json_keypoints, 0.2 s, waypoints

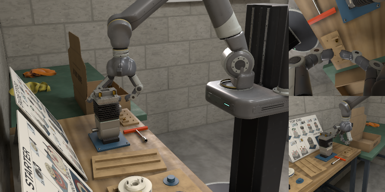R 548 -58 953, 0 0 -100, 90 -44 0, 12, tips 0 -19 158, 30 124 157, 0 17 160, -30 123 158. Base. Camera 898 1036 1364, -35 -88 -33, -92 38 -2
{"arm": {"points": [548.6, -57.9, 1073.3, 533.8, -50.8, 953.3, 562.9, -64.9, 953.2], "thumb": [0.0, -19.0, 158.0], "index": [30.3, 124.3, 157.1], "middle": [0.0, 16.7, 160.3], "ring": [-30.3, 123.3, 158.3]}, "base": [0.0, 0.0, 0.000]}

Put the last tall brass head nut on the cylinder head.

{"arm": {"points": [545.0, -62.4, 1036.2, 530.3, -55.2, 916.1, 559.7, -69.9, 916.2], "thumb": [0.0, -18.9, 158.1], "index": [30.3, 123.9, 157.5], "middle": [0.0, 16.8, 160.2], "ring": [-30.3, 125.0, 157.4]}}
